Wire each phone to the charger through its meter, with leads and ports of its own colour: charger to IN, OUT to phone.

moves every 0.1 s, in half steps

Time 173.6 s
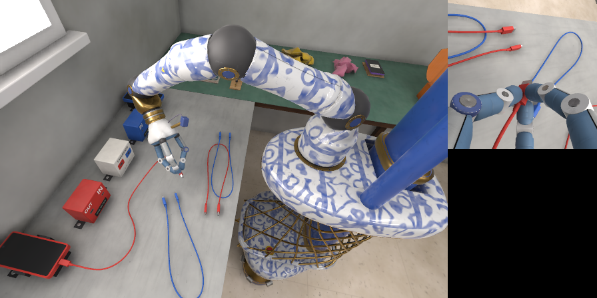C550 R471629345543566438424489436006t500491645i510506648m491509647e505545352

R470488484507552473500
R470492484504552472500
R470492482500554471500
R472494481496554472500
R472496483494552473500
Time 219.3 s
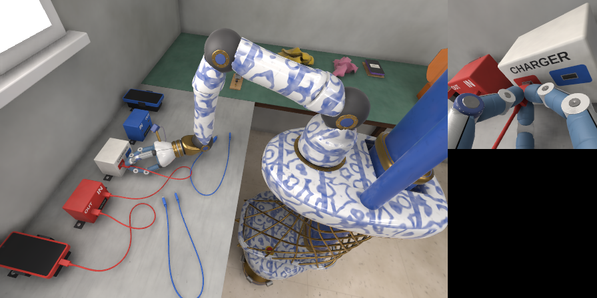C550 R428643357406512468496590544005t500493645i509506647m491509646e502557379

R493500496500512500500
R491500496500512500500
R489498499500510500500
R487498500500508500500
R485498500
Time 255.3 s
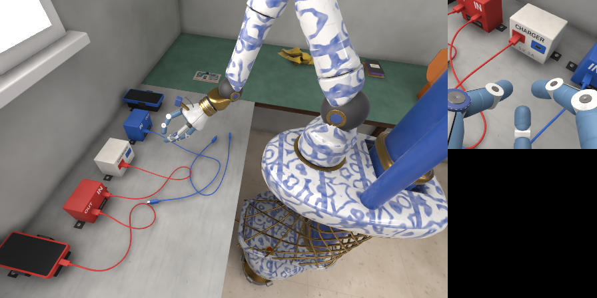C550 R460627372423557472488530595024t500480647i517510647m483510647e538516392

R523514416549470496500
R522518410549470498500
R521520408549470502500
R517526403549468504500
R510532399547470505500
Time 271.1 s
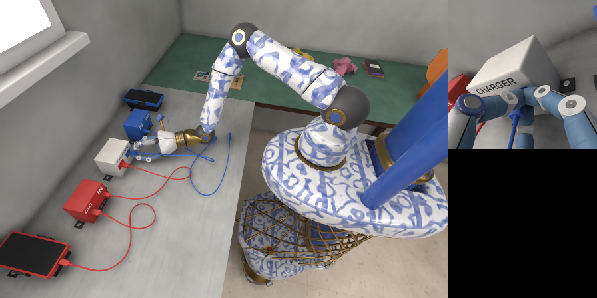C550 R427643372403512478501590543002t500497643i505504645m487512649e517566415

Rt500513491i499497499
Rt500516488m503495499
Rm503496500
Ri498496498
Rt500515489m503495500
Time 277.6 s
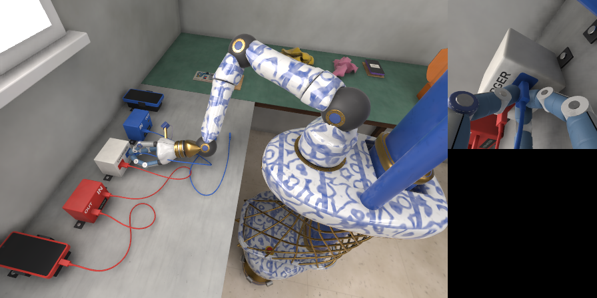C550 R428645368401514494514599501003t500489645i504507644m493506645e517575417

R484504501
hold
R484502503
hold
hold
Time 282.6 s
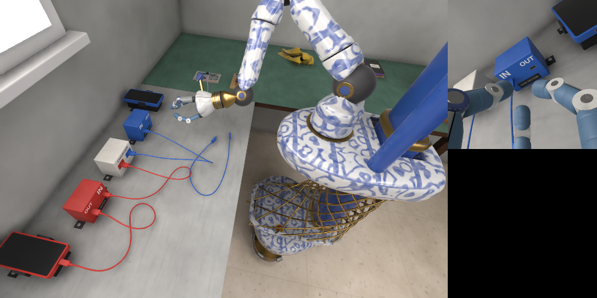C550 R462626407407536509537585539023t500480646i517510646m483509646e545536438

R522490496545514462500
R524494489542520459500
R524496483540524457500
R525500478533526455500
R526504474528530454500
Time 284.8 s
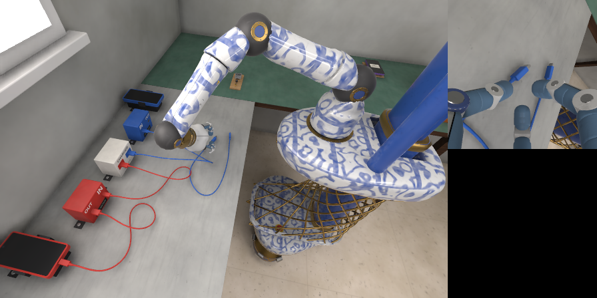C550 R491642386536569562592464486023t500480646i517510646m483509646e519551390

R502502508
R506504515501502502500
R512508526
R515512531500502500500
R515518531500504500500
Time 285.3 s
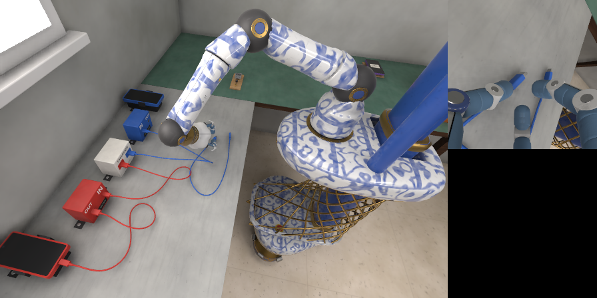C550 R493643391537569562592464485023t500480646i517510646m483509646e519550393

R513524523
R508524514
R504520505
R501512502
hold
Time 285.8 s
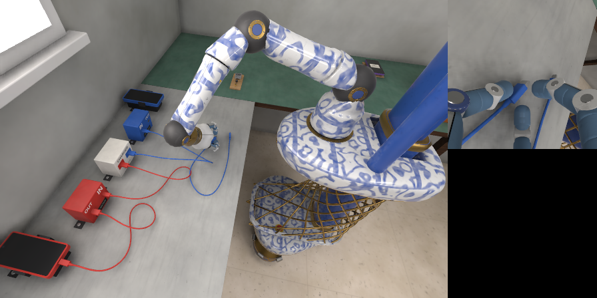C550 R495649394538570561592464484023t500480646i517510646m483509646e519552395

hold
hold
R500502500
R499506498
R501510498
R502510499
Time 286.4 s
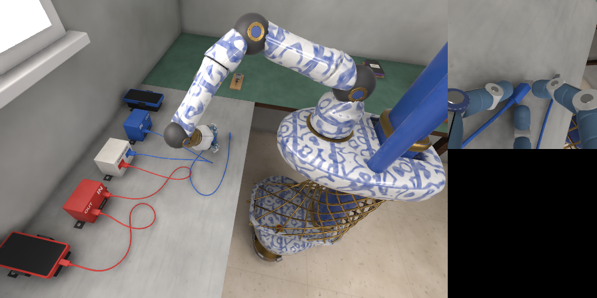C550 R495650394538570561592464484023t500480646i517510646m483509646e518553395

R501510502
R500512500
R500498500t500499501
Rm499500501
Rt500497502
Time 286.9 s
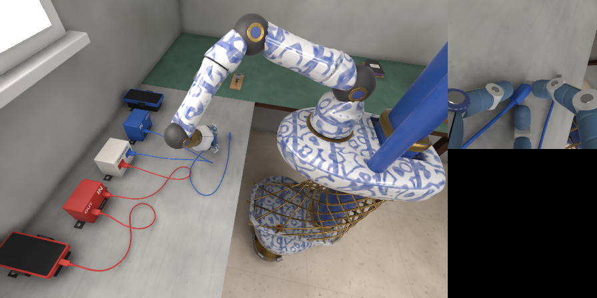C550 R495650394537570561592465484024t500481647i517510646m483510647e518553395

Rt500499500
hold
Rt500499500
Rt500503500i497499500m504498499
R502504499499500498500t500504500i496498500m505497499
R502506501501500498500
R502506501507500494500t500504500i496498500m504498500
R502506499510500493500t500503501i496498500m504498500
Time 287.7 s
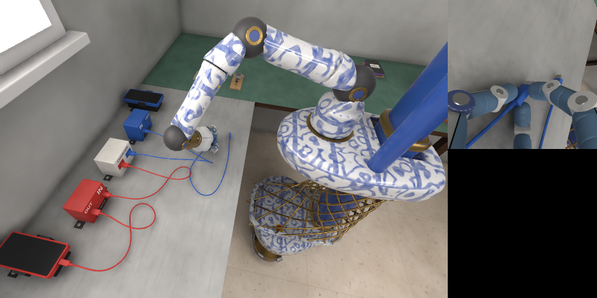C550 R495651395539567563591462483013t500486646i513508646m488507646e518555394

R501508498512500492500t500503501i496498500
R501508498514500492500t500498501i496497500m499500500
R502508499514500490500i496497500m499500500
R502506499512500490500t500501499i497498498m503497498
R502504499507500494500t500505498i493496495m508494496
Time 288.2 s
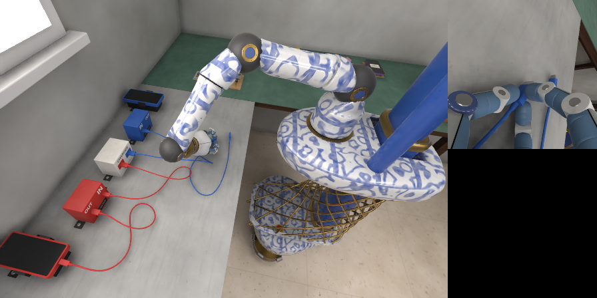C550 R495651394544557570589459479009t500488645i510506647m489507646e515562388

Rt500509496i488493492m513491493
Rt500510496i487493492m513491492
Rm512492493
hold
R502502499500500500500m511491493
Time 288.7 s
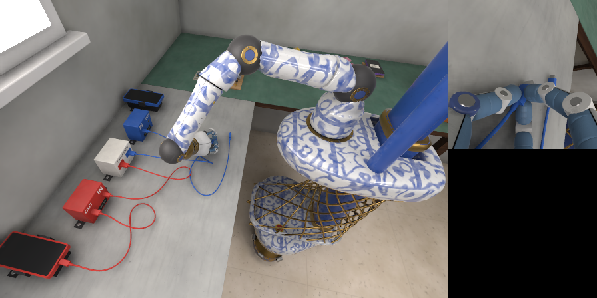C550 R495652394544556570588458478006t500490645i509505646m491507646e515563387

Ri499500501
Rm507494496
R501502502
Rt500508496i498499499m507493495
Ri497498499m507492495
Rt500507497
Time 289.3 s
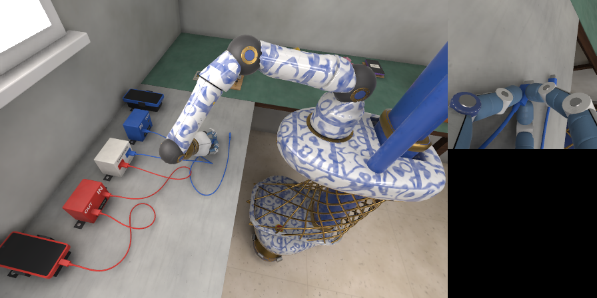C550 R495652394544556570588458478007t500491645i510506647m491508646e515563387

hold
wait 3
R501484502
R497466503501496502500
R484450511499478511500i498499499
R470444519497462520500i499499500
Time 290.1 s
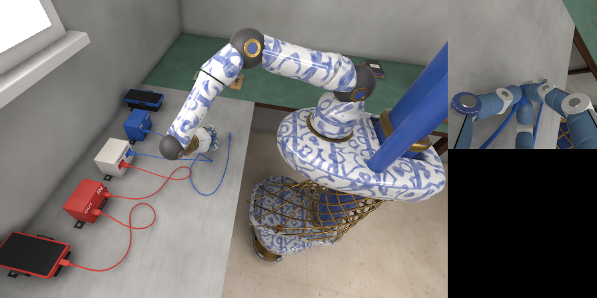C550 R494647395541556572589459480006t500491646i510506647m491508646e517557388

R462452521497452524500
R462466521500448527500
R466476518498448530500
R470480519497448532500
R471486521495450535500e535444519
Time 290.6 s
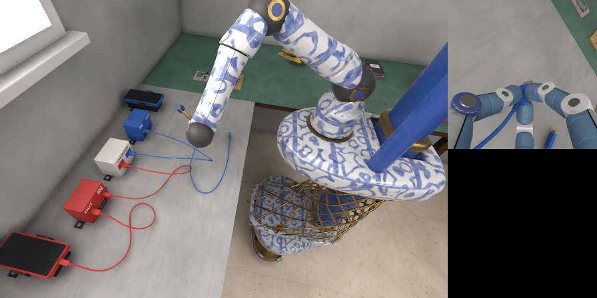C550 R484638400493562578596482523006t500491646i510506648m491508646e526537390

R470488519494452535500e534452523
R472490517491452534500e533458528
R472490519489452532500
R471492521485452534500
R469494522480452533500
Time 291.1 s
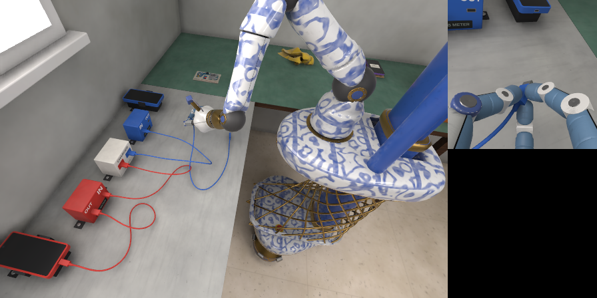C550 R475635405444557560578512562006t500491646i510506648m491508646e534527397

R469498522476454532500
R467498522472456533500
R466502520468458532500
R464502519463460531500
R464506519459464531500
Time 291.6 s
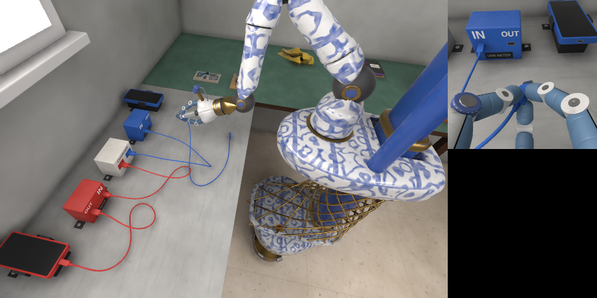C550 R465635408412544515538550578006t500491646i510506648m491508646e538530420

R462508519456466527500
R459512516453468526500
R454516515453470524500
R449526511456470521500
R446534509463472517500
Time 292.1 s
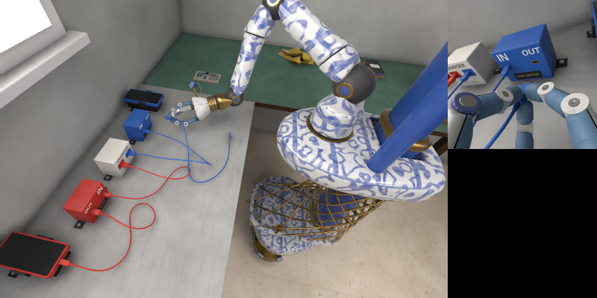C550 R454638410406523475505582557006t500491646i510506648m491508646e542551446

R454532507474480512500
R468524505484488509500
R482512503
R492504502497498503500
hold
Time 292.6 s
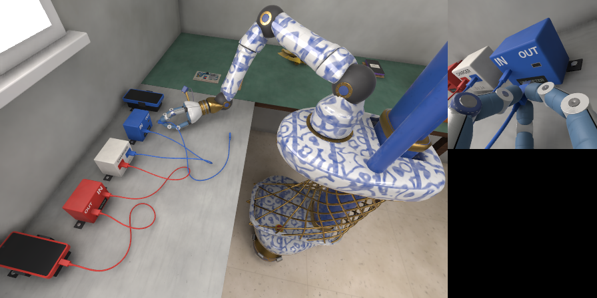C550 R447643410408513463494589546006t500491646i510506648m491508646e541565451

hold
hold
hold
R494498502500502500500
R488498503498504501500
R480496504498504501500
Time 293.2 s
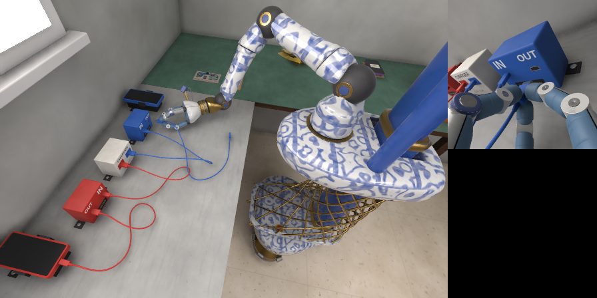C550 R446643410408513464494589545006t500491646i510506648m491508646e541565451

R475496507498506501500
R475498507
R481500506
R488498503500502500500
hold
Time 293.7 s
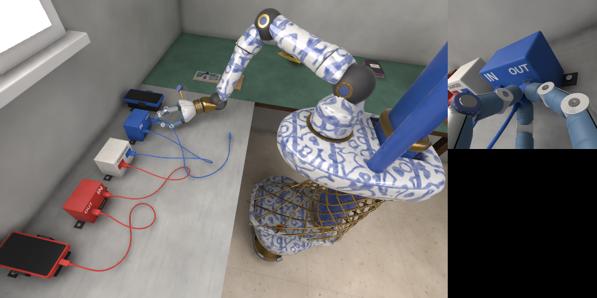C550 R441642412407512466496589545006t500491646i510506648m491508646e539567450

hold
R500500500
hold
R498502499
R495504497
R495504497
R495504497
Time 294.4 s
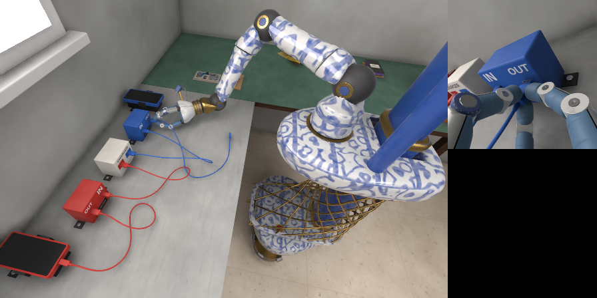C550 R440643411407512466496589545006t500491646i510506648m491508646e539567449

R495504497
R494504495
R500498500
hold
hold
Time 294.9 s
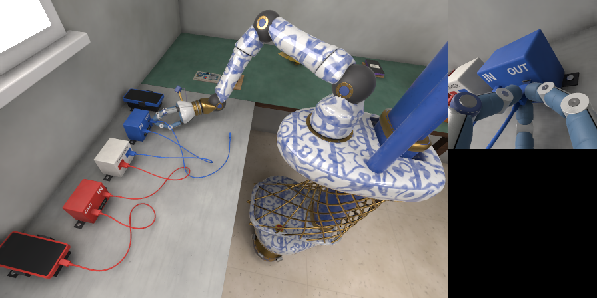C550 R439643411407512467496589545006t500491646i510506648m491508646e539568449

R500500500
Ri499499500
hold
hold
R498500501
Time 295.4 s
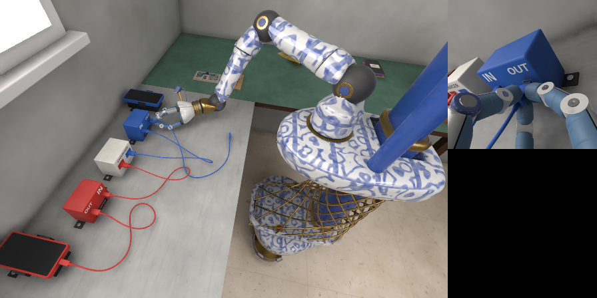C550 R439643411407512467496589545007t500491646i510506648m491508646e539568449

R496500501
R494498502
hold
R496500501
R496500501
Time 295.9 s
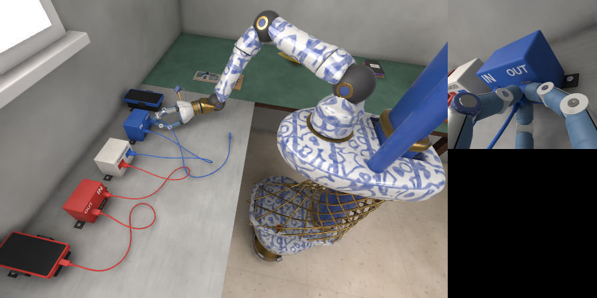C550 R439643411407512466496589545006t500491646i510506648m491508646e538568449

hold
hold
Rt500516492i492495495m514488489
Rt500517491i488493492m514487489
Ri486491490
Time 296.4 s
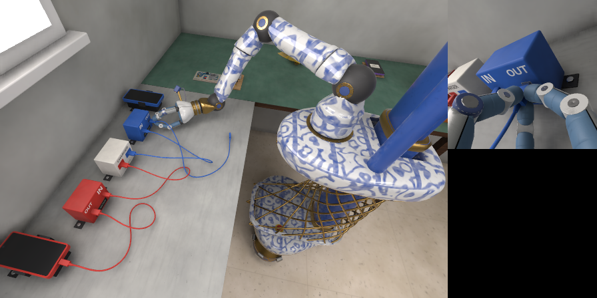C550 R439643411407512466496589545005t500492645i509506647m492509646e538568449

Rt500515492i484489489
hold
Ri484489489
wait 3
R498500499498504501500
R498500499496510499500
R496500499496512499500
R492498500496512501500
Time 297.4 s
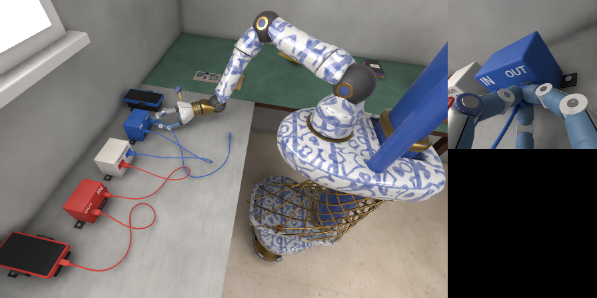C550 R439643411405512471498590543004t500492646i508505646m491509646e538568449

R490498501498510501500
R490500501498508501500
R488498503
R487498504
R487498504502500499500
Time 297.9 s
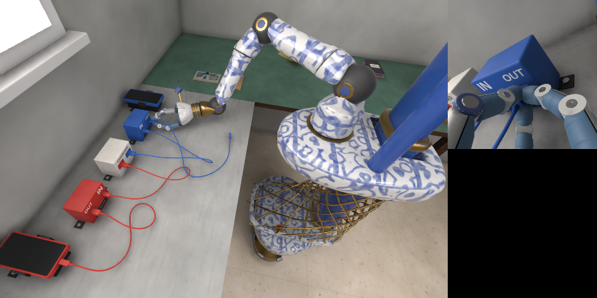C550 R438643412404511476500591541003t500492646i506504646m490508646e538569448

R487498504504500501500
hold
hold
R488498501500502500500
hold
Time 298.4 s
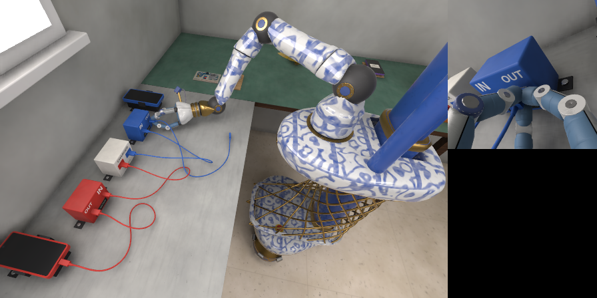C550 R437643412404512476500590543002t500492646i505504645m490508646e537569448

hold
hold
R486500502496500501500
R485500500494500502500
R485500500
hold
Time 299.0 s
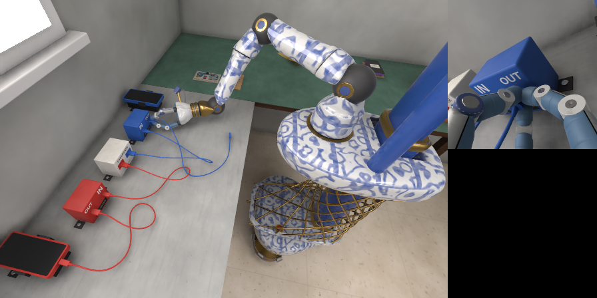C550 R437643412404511475500591541002t500492646i505504645m490508646e537570448

R487498500502502501500
hold
R487498500
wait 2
R485498500
hold
R485498500
R485498500
hold
R485498500
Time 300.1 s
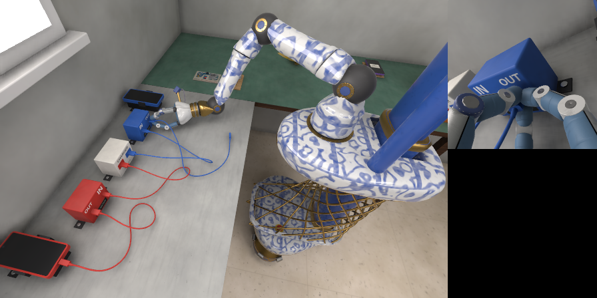C550 R436643412404511476500591541001t500493646i504503644m490508646e537570448

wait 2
R494500500t500507497i501500501m508493496
R500500500t500499500i500501500m501500500
R502504499t500498500i501501500m499500500
R504504499t500498499i501501499m499500499
R504504499t500498499i502501499m498500499
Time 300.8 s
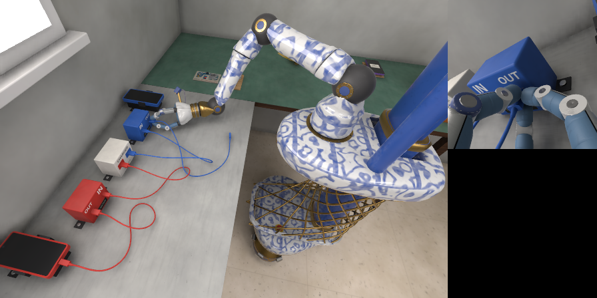C550 R437644413403510476499591542006t500490646i505504645m489510646e537570448

R506504498t500498500i503501500m498501500
Rt500493500i507504501m494502500
R506502500t500492501i508504502m495501501
Ri507503502m497500501
Rt500498501m499499501
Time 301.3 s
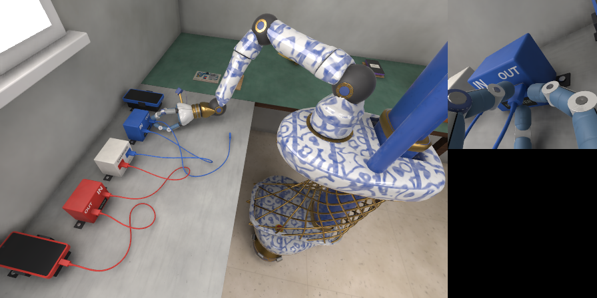C550 R438644412403510476500591541020t500481646i513508646m484510646e538570449

Ri503501501
Rt500501500
R500498500498500499500m501499500
R501500498489506497500
R502500493480512495500
R503500489473516493500
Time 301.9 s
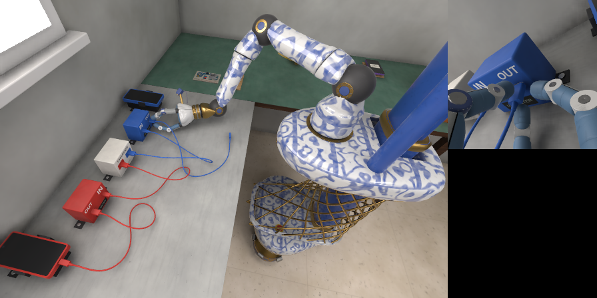C550 R438644412403511479503594534021t500482647i516509646m484509647e538571449

R501500489473516493500
R501500489471516494500
R502500491471516494500
R504500491473516493500
R504500491475516493500
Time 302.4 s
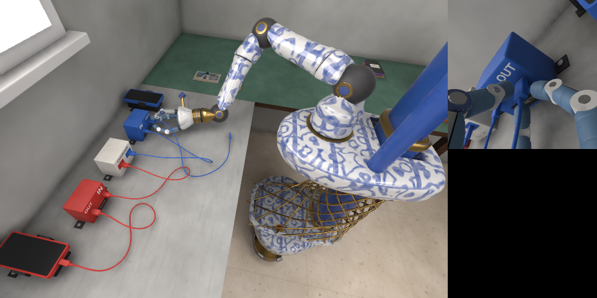C550 R439645410401513491512599509021t500482647i516509646m484509647e538574450

R502500493484510494500
hold
hold
hold
R499500502501500502500t500505500i496497500m505497500
R497500503
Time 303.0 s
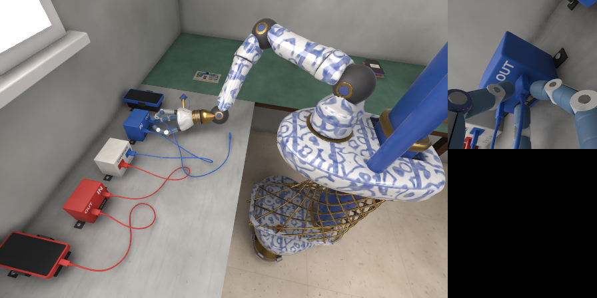C550 R439645409401514494514599501019t500483647i515509647m485509647e538575450

R495500504499502502500t500505500i496497500
Rt500505500i499500500m505497500
R496500501500500500500t500501500m505497500
R496500501t500505498i494496497m506497497
R494500502t500514493i482489490m517490489e494496493
